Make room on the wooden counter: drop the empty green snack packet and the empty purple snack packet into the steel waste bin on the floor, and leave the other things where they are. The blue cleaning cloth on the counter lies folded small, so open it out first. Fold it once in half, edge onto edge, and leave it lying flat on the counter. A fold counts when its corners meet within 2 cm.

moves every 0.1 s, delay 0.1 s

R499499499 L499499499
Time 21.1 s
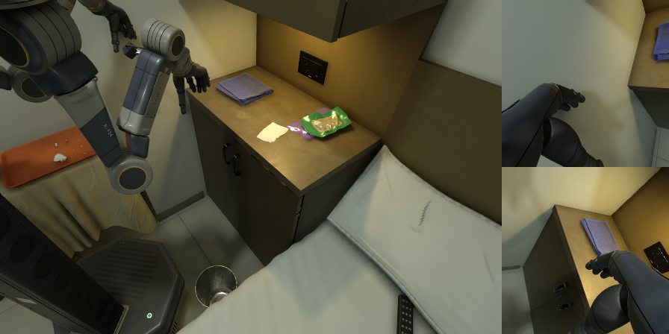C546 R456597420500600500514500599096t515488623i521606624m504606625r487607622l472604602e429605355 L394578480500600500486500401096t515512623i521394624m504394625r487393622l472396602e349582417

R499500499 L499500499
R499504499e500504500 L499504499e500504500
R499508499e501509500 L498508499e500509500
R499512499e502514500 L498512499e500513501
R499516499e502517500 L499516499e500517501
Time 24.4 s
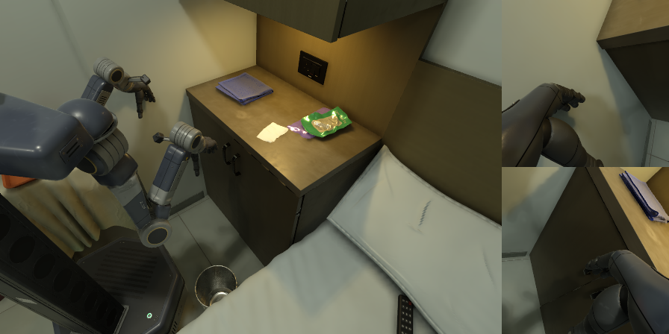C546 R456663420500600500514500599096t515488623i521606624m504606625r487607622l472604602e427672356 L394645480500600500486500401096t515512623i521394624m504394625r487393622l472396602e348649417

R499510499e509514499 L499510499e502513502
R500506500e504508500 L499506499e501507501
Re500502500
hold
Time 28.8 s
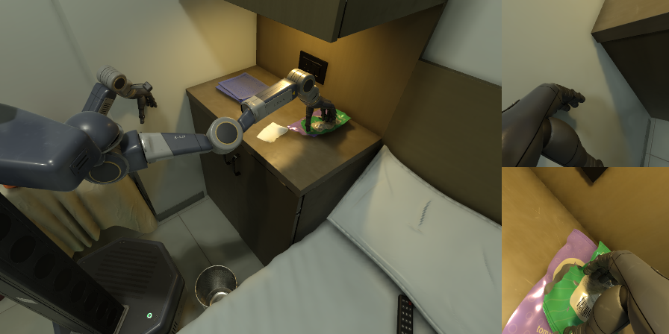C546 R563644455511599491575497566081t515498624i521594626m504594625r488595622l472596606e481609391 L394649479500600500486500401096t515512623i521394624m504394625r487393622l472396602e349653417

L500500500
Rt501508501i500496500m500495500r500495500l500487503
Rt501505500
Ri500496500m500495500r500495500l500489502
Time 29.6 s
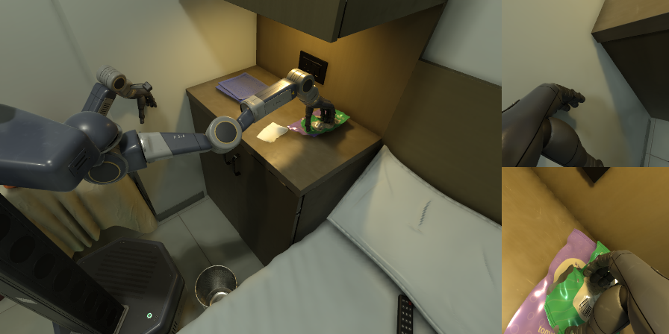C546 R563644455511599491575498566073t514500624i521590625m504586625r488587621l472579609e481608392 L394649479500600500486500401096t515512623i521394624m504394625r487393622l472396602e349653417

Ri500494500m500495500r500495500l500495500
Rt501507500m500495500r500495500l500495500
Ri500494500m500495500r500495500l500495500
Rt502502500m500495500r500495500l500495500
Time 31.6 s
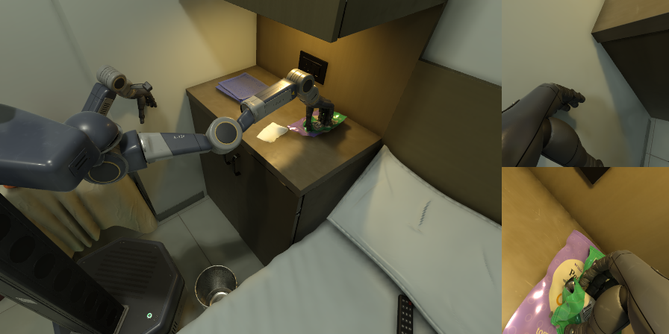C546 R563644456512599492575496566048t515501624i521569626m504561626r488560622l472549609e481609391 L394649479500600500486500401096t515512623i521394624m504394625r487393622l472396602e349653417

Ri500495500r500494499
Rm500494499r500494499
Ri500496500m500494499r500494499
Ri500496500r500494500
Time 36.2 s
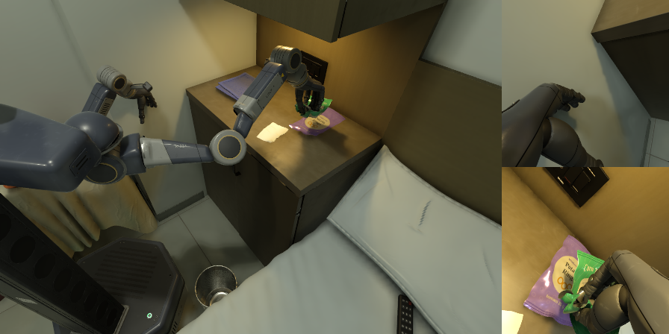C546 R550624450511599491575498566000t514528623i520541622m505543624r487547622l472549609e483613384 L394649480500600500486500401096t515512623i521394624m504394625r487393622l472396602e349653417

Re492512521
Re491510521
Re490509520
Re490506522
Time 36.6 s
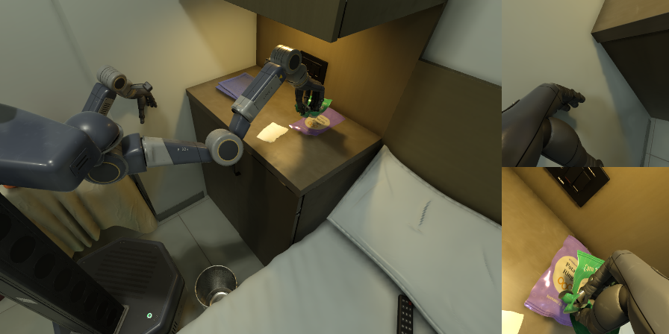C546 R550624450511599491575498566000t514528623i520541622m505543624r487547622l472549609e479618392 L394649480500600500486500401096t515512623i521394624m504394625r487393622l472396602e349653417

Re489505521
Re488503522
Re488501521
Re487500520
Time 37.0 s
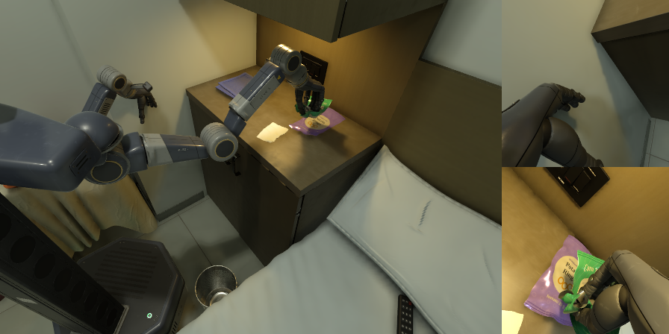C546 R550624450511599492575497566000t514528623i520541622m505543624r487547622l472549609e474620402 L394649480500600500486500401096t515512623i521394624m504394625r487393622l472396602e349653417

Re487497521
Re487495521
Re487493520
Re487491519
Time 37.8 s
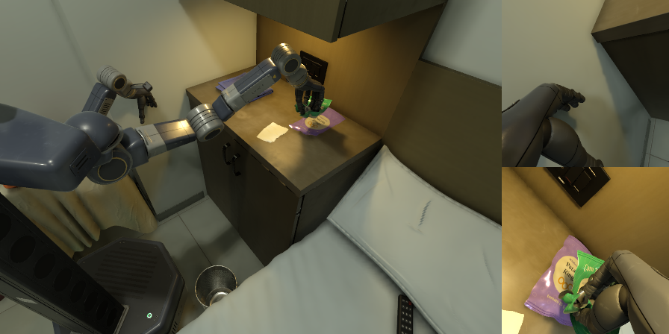C546 R550624450511599492575498566000t514528623i520541622m505543624r487547622l472549609e462613418 L394649480500600500486500401096t515512623i521394624m504394625r487393622l472396602e349653417

Re488483513
Re489481512
Re488480511
Re490480508 Le501499501
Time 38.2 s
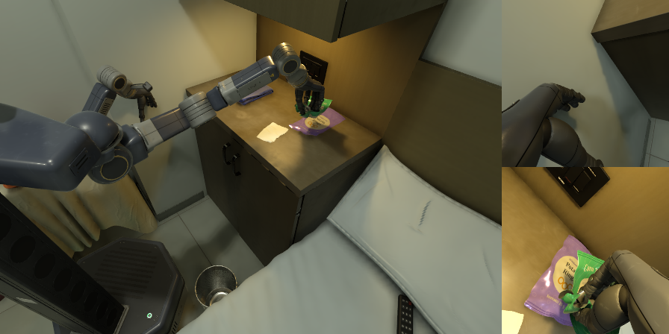C546 R550624450511599491575498566000t514528623i520541622m505543624r487547622l472549609e457605424 L394649479500600500486500401096t515512623i521394624m504394625r487393622l472396602e349653417

Re491480506
R493498491500499500500e486483508
R478500475501497500500e478494514
R468501461502496501500e478502514
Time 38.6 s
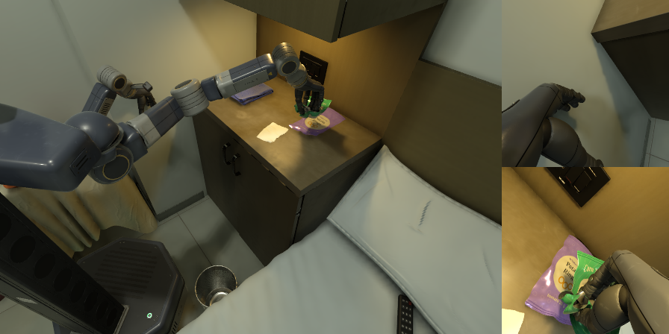C546 R547624447511599492574497567000t514528623i520541622m505543624r487547622l472549609e450598428 L394649480500600500486500401096t515512623i521394624m504394625r487393622l472396602e349653417

R464501457502495502500t503512497i499496498m500498499e480502511
R465500457502495502500t503516495i499494497m500497498
R465500457502495501500t504520494i499492496m500496498
R465500457502494501500t504524492i499490495m500495497
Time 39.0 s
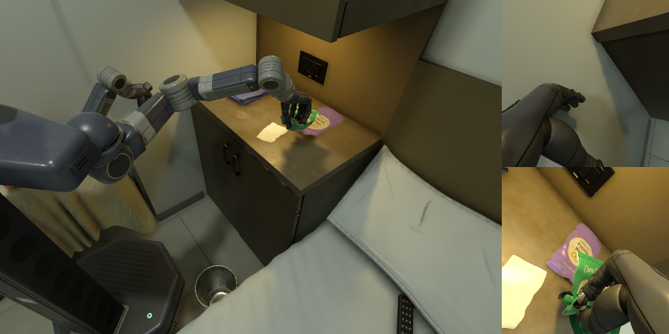C546 R533625429510599496569496572000t513528623i520541622m505543624r487547622l472549609e443598432 L394649479500600500486500401096t515512623i521394624m504394625r487393622l472396602e349653417

R465500457502494502500t505527490i498489494e499494500
R465500457502495502500t505530488i498487493m501493496e503493498
R465500457502495502500m502494496e506494497
R466501457502495502500i498486492e507481494
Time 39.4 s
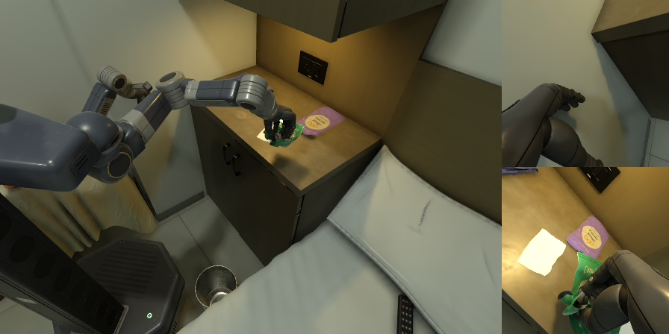C546 R517626410508600500564495577000t514529623i520541622m504543624r487547622l472549609e443596432 L394649479500600500486500401096t515512623i521394624m504394625r487393622l472396602e349652417

R466503457502495502500e506467491
R466508458501495502500e506462488
R466514460501496502500e511475487
R468521462500497502500e517489487
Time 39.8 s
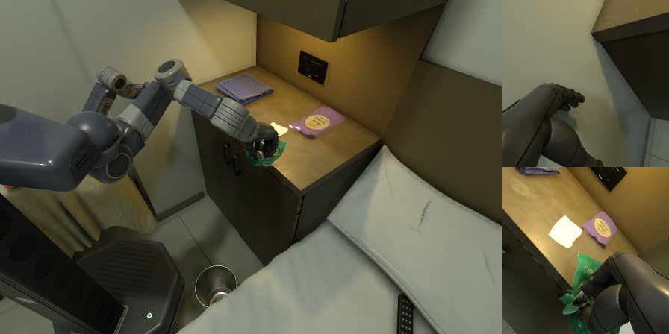C546 R503630392505600504558494581000t514529623i520542622m503543624r487547621l472549609e446582427 L394649479500600500486500401096t515512623i521394624m504394625r487393622l472396602e349653417

R471529466500497502500e520494486
R474535471499498502500e521502486
R477540475498499502500t505526490i498487493m502494497e520508488
R480544480498500502500t505529488i498486492m502494496e519508488
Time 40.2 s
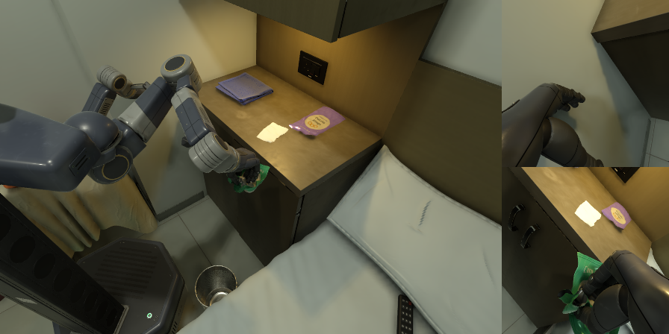C546 R491644378502600503555496583000t514529623i520542623m503543624r487547621l472549609e455583421 L394649479500600500486500401096t515512623i521394624m504394625r487393622l472396602e349653417

R482546483498500502500e520514488
R483547484497501501500e519523490
R483548485497501501500e518530490
R483548485497501502500e517532489
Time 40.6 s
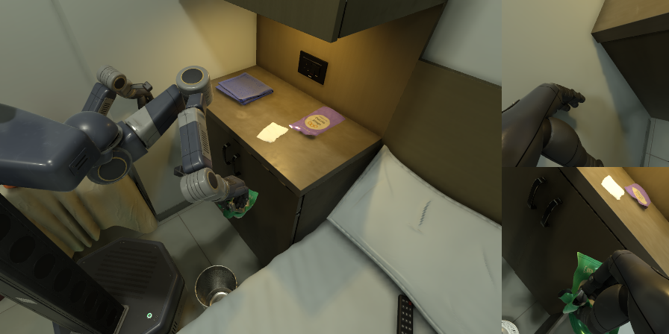C546 R483665371500600500556500583000t514529623i520542623m503543623r487547621l472549609e464592416 L394649479500600500486500401096t515512623i521394624m504394625r487393622l472396602e349652417

R483547485e517535486
R483547486498500501500e512542489 Le500499501
R484548486497501501500
R484549486497501502500
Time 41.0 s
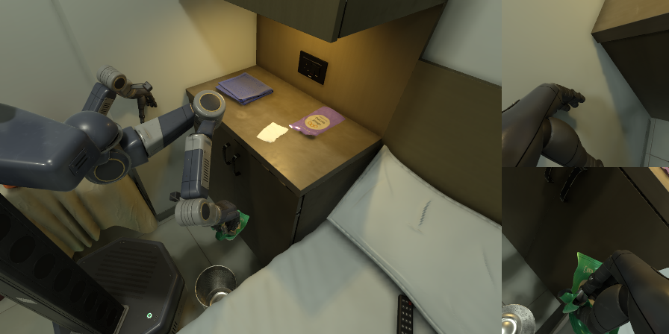C546 R476687365497600496557505582000t514529623i520542623m503543623r487547621l472549609e470609410 L394649479500600500486500401096t515512623i521394624m504394625r487393622l472396602e349653417

R484549487498501502500
R485549489498501501500e494544492
R486549490497501501500e481551500
R487550491497500502500e470555504
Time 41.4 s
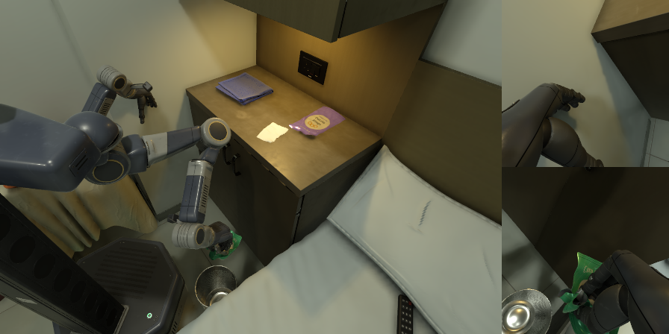C546 R469709359494600493558509581000t514529623i520542623m503543623r487547621l472549609e467630407 L394649479500600500486500401096t515512623i521394624m504394625r487393622l472396602e349653417

R487550492497501502500e466551502
R488550493497501501500e468542499
R489551494497501501500e472534496
R490552496497501502500e481525493
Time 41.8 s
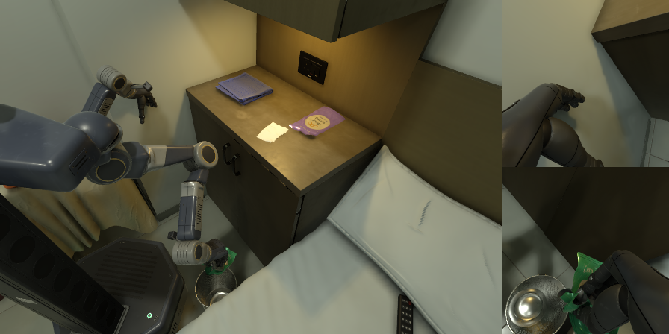C546 R464731356491599488558514580000t514529623i520542623m503543623r487547621l472549609e454649406 L394649480500600500486500401096t515512623i521394624m504394625r487393622l472396602e349652417

R491552497496501502500e488519490
R492551497496501502500e484520489
R492550498497501502500e477524488
R493549498497501502500e480522485
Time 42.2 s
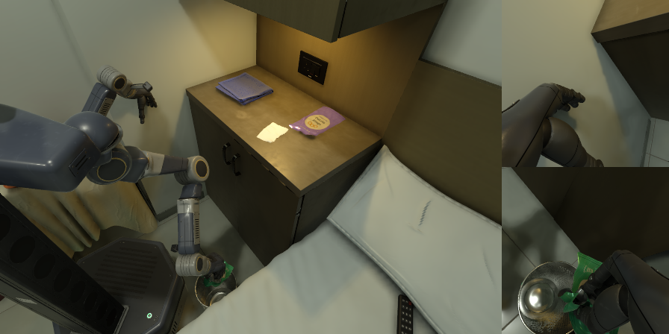C546 R460755354487598484559521578000t514529623i520542623m503543623r487547621l472549609e446659400 L394649480500600500486500401096t515512623i521394624m504394625r487393622l472396602e349652417

R494547498498501501500e487519481
R497545499499501500500e490517478
R499542500e489516476
R500540500e489515473
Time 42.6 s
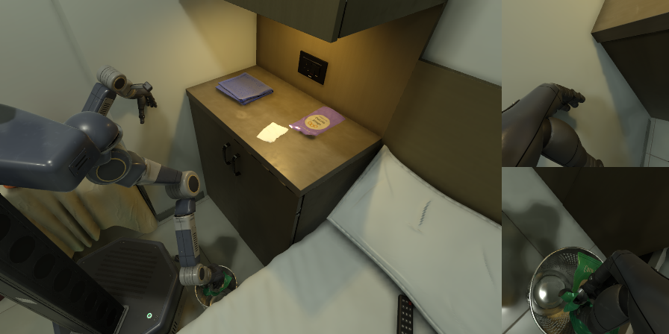C546 R458776353485597481560524577000t514529623i520542623m503543623r487547621l472549609e441667390 L394649479500600500486500401096t515512623i521394624m504394625r487393622l472396602e349652417

R500539499e489515469
R499531500e490512473
R499515502e495505487
Re499500498
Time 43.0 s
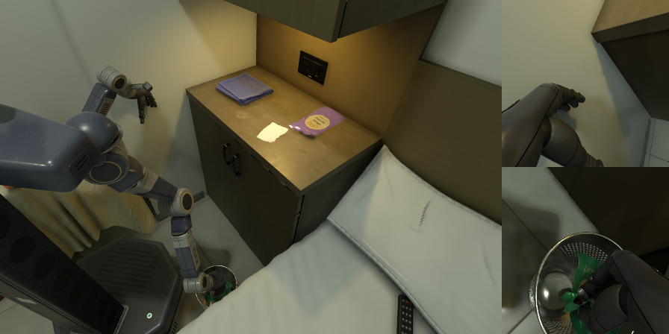C546 R458791353485597481560524577000t514529623i520542623m503543623r487547621l472549609e437672379 L394649479500600500486500401096t515512623i521394624m504394625r487393622l472396602e349653417

Rt504523492i498489494m502495498
Rt503515496i499493497m501497499
Rt503509498i499496498m500498499
hold
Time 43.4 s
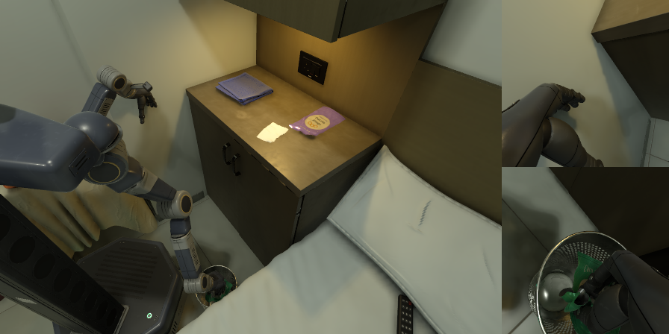C546 R458791354485597481560524577000t514529623i520542623m505544624r487547622l472549609e437672380 L394649480500600500486500401096t515512623i521394624m504394625r487393622l472396602e349652417

R500500500
Rm501498499
R500500500
hold
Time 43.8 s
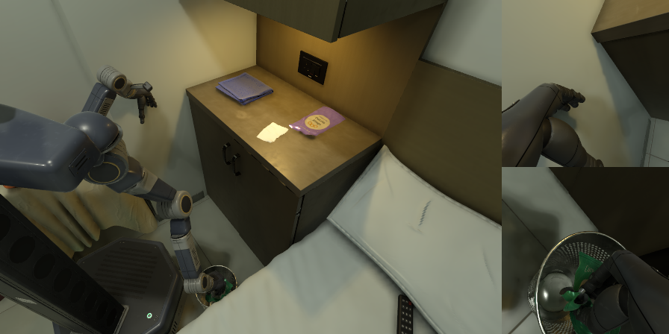C546 R458791354485597481560524577000t514529623i520543623m504544624r487547621l472549609e437672379 L394649480500600500486500401096t515512623i521394624m504394625r487393622l472396602e349652417

Ri500495498
Rm500498499
Rt502504499i501504501m499507501r499508502l498507502
Rt501492501i502526505m499522503r499520502l497521503
Rt501483501i501538503m500534503r500532501l499529501
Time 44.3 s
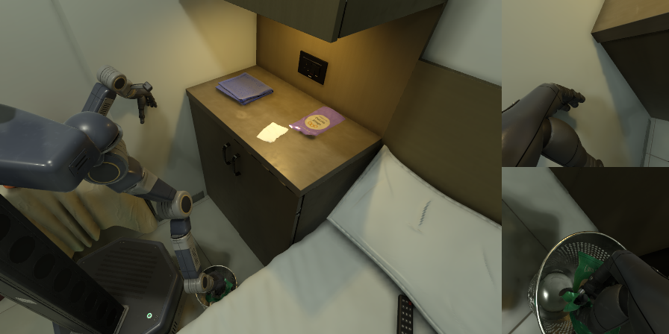C546 R458791354485597481560524577001t514529623i520544623m504547624r487551623l471553610e437672379 L394649480500600500486500401096t515512623i521394624m504394625r487393622l472396602e349652417

Rt500481501i500536501m500531500l502527498
Rr502514498
Rm500509498r501508498l502509498
hold
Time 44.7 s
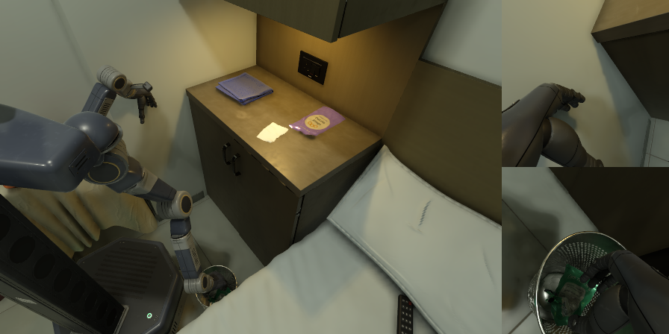C546 R458791354485597481560524577055t515511624i521582626m504581625r488579622l472583610e437672379 L394649480500600500486500401096t515512623i521394624m504394625r487393622l472396602e349652417

Ri500501500
hold
hold
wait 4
R501480499
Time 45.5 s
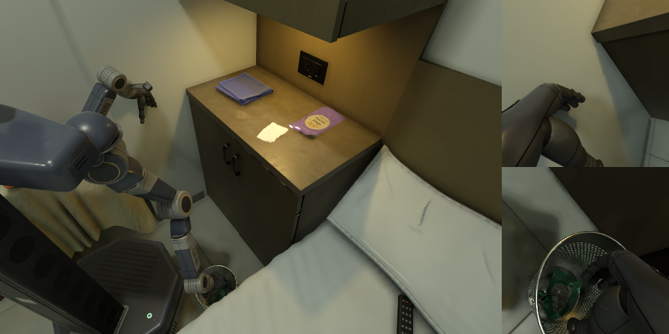C546 R458791354485597481560524577058t515510624i521583626m504584625r488583621l473586609e437672379 L394649479500600500486500401096t515512623i521394624m504394625r487393622l472396602e349652417

R501460499t500499501i500501500m500501501r500502500l500501500e508486536
R501451501e513481538
R501448502i500502500m500501500l500502500e513479533
R504446502502499499500t501497500i500504500m500503500r500503500e512479529
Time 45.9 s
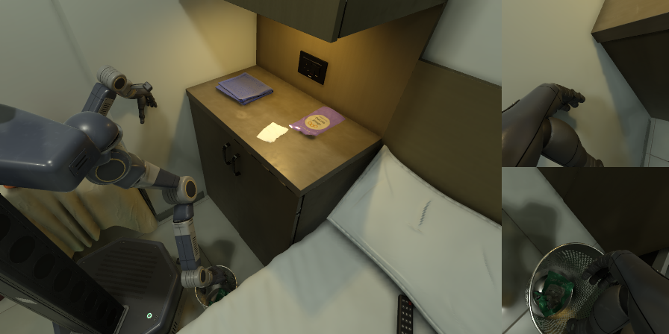C546 R459772354486597481560523577060t514509625i521584626m504585626r488585621l473587609e441665395 L394649480500600500486500401096t515512623i521394624m504394625r487393622l472396602e349652417

R506446503503499498500i500503500l500502500e512481524
R508447503503499498500t500494500i500506500m500506500r500506500l500502500e511482520
R509447503504499498500t500498500i500502500m500502500r500503500e509482517
R509447503504499498500t500494500i500506500m500506500r500506500l500506498e509483514
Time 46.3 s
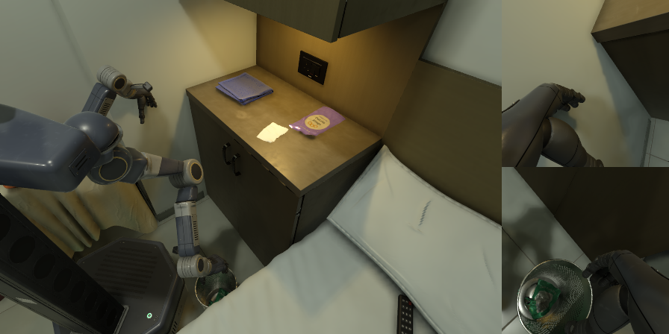C546 R462749355490598485559518579070t515504625i521590626m504590625r488590621l473590609e446657404 L394649480500600500486500401096t515512623i521394624m504394625r487393622l472396602e349652417

R510447503504499498500t500497500i500503500m500503500r500503500l500504498e509483513
R511447504503499498500t500494500i500506500m500506500r500506500l500506497e508484512
R511447505503499498500i500503500m500503500r500503500e508484512
R511447507503499498500t500495500i500505500m500505500r500505500l499506497e508483510
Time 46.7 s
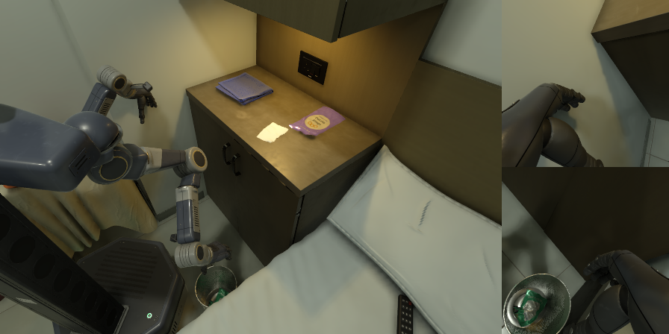C546 R467726358493599490559512580081t515499625i521595626m504595626r487596622l473593608e449650410 L394649480500600500486500401096t515512623i521394624m504394625r487393622l472396602e349653417

R513448508503499498500e507483510
R514448508503499498500t500497500i500503500m500503500r500503500l499506498e507483509
R514449509503499498500m500502500r500502500e507482508
R514449511503500498500e507481509
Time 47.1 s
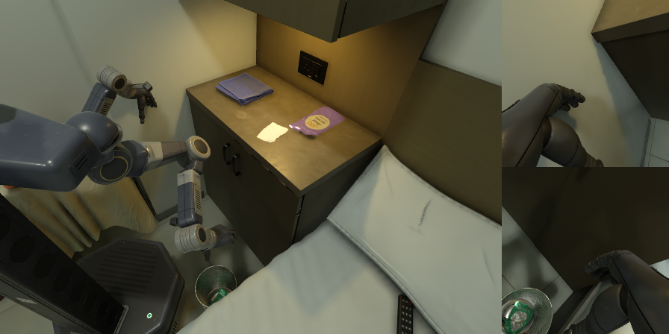C546 R473703362496600494558507581089t515494625i521599626m504598626r487599622l473598606e452642414 L394649480500600500486500401096t515512623i521394624m504394625r487393622l472396602e349652417

R515449512503500499500e514470509
R515450513503499499500e521454510
R516450513503499498500e521443509
R516451513502499498500e515436509
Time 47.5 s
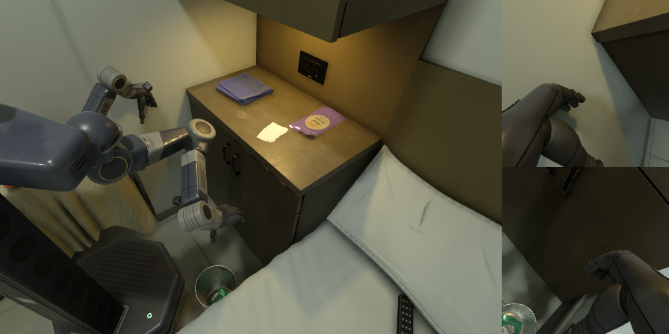C546 R480681368499600498557502582090t515494625i521599626m504599626r487600622l472599605e459624418 L394649480500600500486500401096t515512623i521394624m504394625r487393622l472396602e349652417

R516451513502499499500e508432508
R515451513502499499500e500430505 Le500499501
R515451513502499499500e492429503
R516451514502499499500e484435502
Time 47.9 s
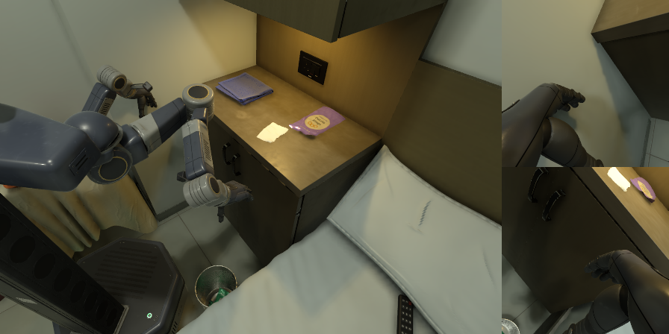C546 R487660374500600501556499583090t515494625i521599626m504599626r487600622l472599605e460593420 L394649479500600500486500401096t515512623i521394624m504394625r487393622l472396602e349653418

R517451515502500498500e480457504
R519454518502500498500e479479509
R522458522502501499500e481493511
R525464526502502499500
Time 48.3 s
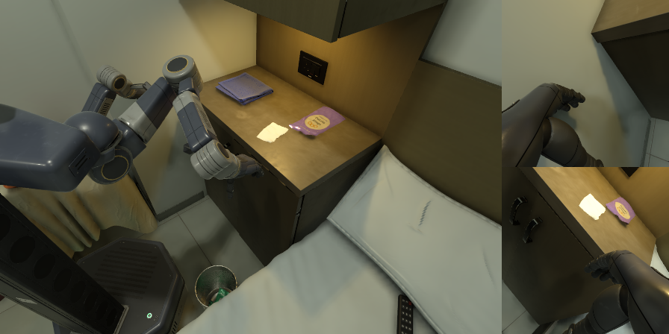C546 R496640383502600503556496583090t515494625i521599626m504599626r487600622l472599605e451581423 L394649480500600500486500401096t515512623i521394624m504394625r487393622l472396602e349652418

R528470530501503499500
R531477534501504499500
R533484537501505500500
R534492538500505500500e489504507
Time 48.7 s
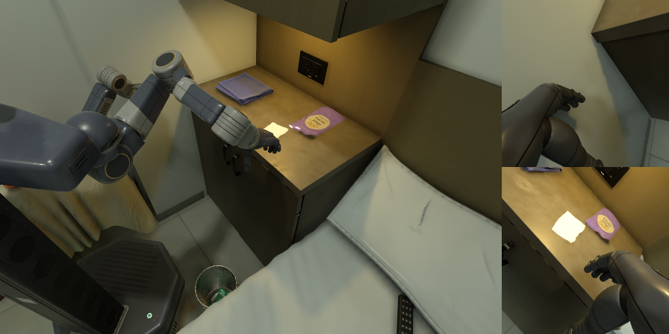C546 R509630398503600504561495579090t515494625i521599626m504599626r487600622l472599605e444580427 L394649480500600500486500401096t515512623i521394624m504394625r487393622l472396602e349652418

R534498539500506500500e492506506
R534500540500507500500e496509505
R534502540500507500500e500512504
R534503539500506500500e504513502
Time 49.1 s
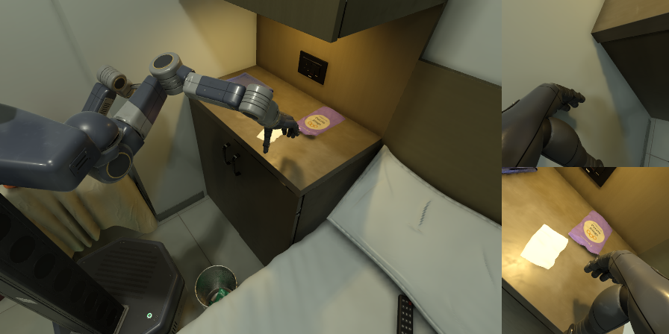C546 R525629416502600503568496573090t515494625i521599626m504599626r487600622l472599605e442583429 L394649480500600500486500401096t515512623i521394624m504394625r487393622l472396602e349653418

R534503538500506500500e507513500
R534503539500507500500e510513498
R534503539499507500500e515512495
R534503538499507500500
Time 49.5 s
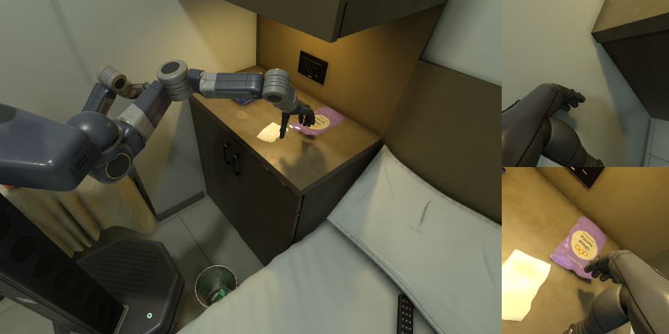C546 R540630434501600502575498567090t515494625i521599626m504599626r487600622l472599605e447588428 L394649480500600500486500401096t515512623i521394624m504394625r487393622l472396602e349653417

R535503538500507499500
R533503535500506499500
R528502531500505500500
R524502526500505500500
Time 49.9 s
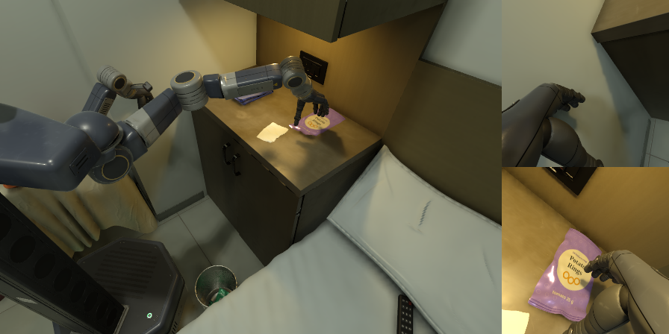C546 R554631451501600500580499560090t515494625i521599626m504599626r487600622l472599605e459593421 L394649480500600500486500401096t515512623i521394624m504394625r487393622l472396602e349653417

R514501514
hold
R500499498
hold
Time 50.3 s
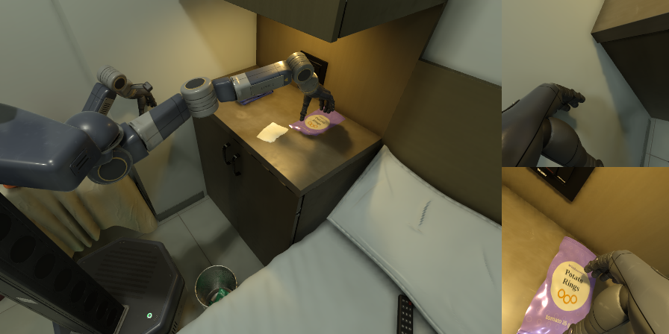C546 R557632455501600500582499558090t515494625i521599626m504599626r487600622l472599605e463594417 L394649479500600500486500401096t515512623i521394624m504394625r487393622l472396602e349653417

hold
hold
hold
R498499498
hold
